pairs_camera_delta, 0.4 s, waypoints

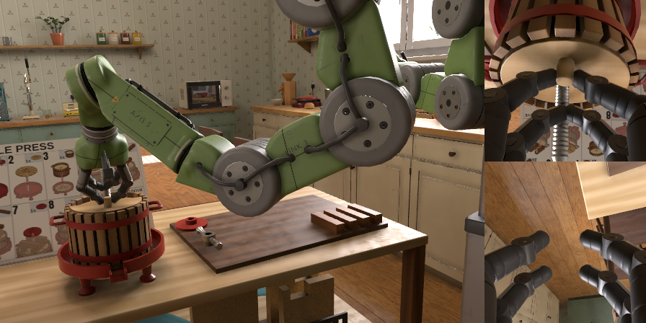R 341 -151 1292, -3 81 59, -99 7 -14, 26, tips 19 -21 146, 18 21 146, -18 21 147, -18 -21 146. L -276 61 832, -16 74 66, -93 12 -36, 8, tips 18 12 146, 18 -13 146, -18 -3 144, -18 6 145. Base. Camera 413, -4 -98 -21

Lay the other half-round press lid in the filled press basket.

R: position x=+0 y=+1 z=+1 rotation rx=-0.1 ry=+0.0 rz=+0.0 grip=+1 thumb thumb_x=+0 thumb_y=+0 thumb_z=+1 index index_x=+0 index_y=+1 index_z=+1 middle middle_x=+0 middle_y=+0 middle_z=+0 ring ring_x=+0 ring_y=+0 ring_z=+0 | L: position x=+1 y=+13 z=+6 rotation rx=+0.0 ry=+0.1 rz=+0.0 grip=-8 thumb thumb_x=+0 thumb_y=-26 thumb_z=-16 index index_x=+0 index_y=+39 index_z=-25 middle middle_x=+0 middle_y=+35 middle_z=-26 ring ring_x=+0 ring_y=-35 ring_z=-25 | base forward=+0 left=+0 turn_left=+0.0
